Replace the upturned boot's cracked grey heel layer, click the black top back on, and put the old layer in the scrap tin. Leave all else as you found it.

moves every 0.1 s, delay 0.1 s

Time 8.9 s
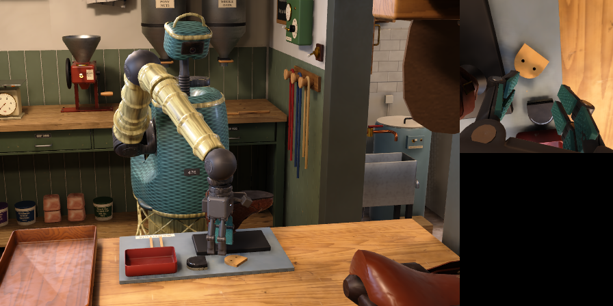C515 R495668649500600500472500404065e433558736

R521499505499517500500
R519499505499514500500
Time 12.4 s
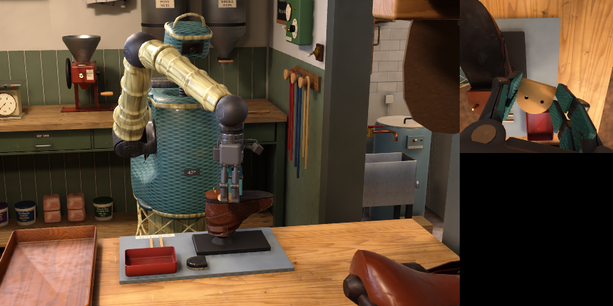C515 R501632658500600499490499400057e430545748

R469495541501484500500e460475522
R471500539501486500500e462479521
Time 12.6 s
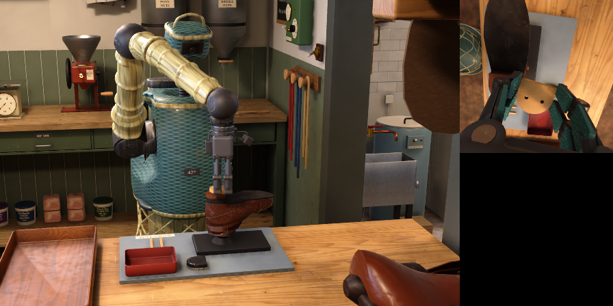C515 R494630667500600499504499400057e421538753

R478501530501489500500e471486516
R486500520501493501500e482492510
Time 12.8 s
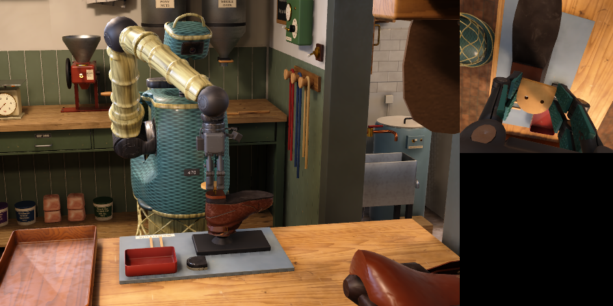C515 R488630675501600499514499401057e413533758

R493501509501497501500
R498501502
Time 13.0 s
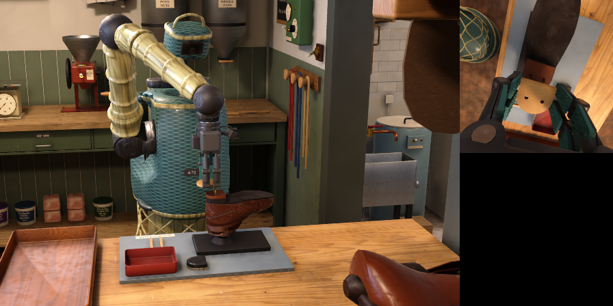C515 R485630679500600500518500402057e409531761

R500501500
hold
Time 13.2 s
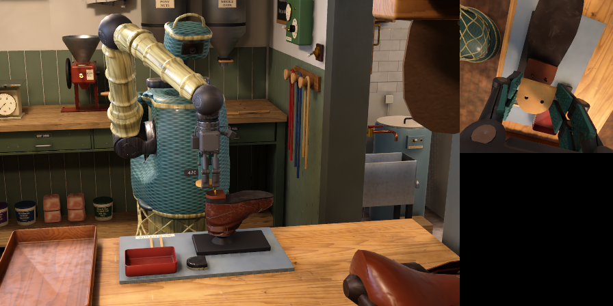C515 R485630679500600500518500402057e408531761

R502500501
R507501501
